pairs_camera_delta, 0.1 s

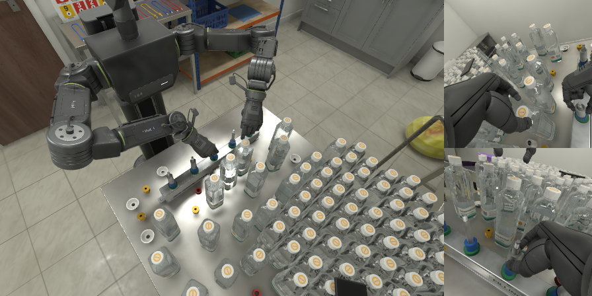R -32 6 857, 31 23 92, 70 59 -39, 8, tips 13 25 105, 13 52 105, 6 37 53, -9 36 47, -18 35 43. L 70 -56 740, -17 56 81, 4 -82 57, 21, tips 13 -16 105, 13 -63 106, 5 -36 62, -8 -34 55, -18 -33 50. Base. Camera 823, 3 -57 -82

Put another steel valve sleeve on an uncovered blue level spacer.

R: position x=+0 y=+1 z=+0 rotation rx=+0.0 ry=+0.0 rz=+0.1 grip=-8 thumb thumb_x=+0 thumb_y=+8 thumb_z=-2 index index_x=+1 index_y=-7 index_z=-2 middle middle_x=+0 middle_y=+0 middle_z=+0 ring ring_x=+0 ring_y=+0 ring_z=+0 little little_x=+0 little_y=+0 little_z=+0 | L: position x=+12 y=+0 z=+1 rotation rx=+0.0 ry=-0.8 rz=-1.9 grip=+2 thumb thumb_x=+0 thumb_y=+3 thumb_z=+0 index index_x=+0 index_y=-2 index_z=+0 middle middle_x=+0 middle_y=+0 middle_z=+0 ring ring_x=+0 ring_y=+0 ring_z=-1 little little_x=+0 little_y=+0 little_z=+0 | base forward=+0 left=+0 turn_left=+0.0
